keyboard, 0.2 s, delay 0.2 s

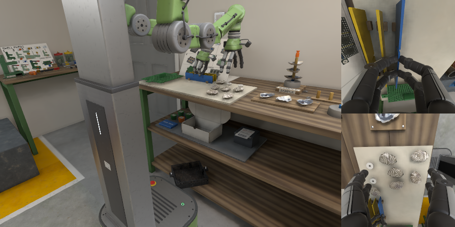R 310 231 1088, 0 100 0, -69 0 -72, 126, tips 18 -74 147, 18 74 147, -18 74 147, -18 -74 147. L 168 312 1365, -28 96 7, -66 -14 -74, 0, tips 19 7 145, 18 -6 145, -18 -5 144, -18 4 145. Base. Camera 1180, -2 40 92, 100 6 0

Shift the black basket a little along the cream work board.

-
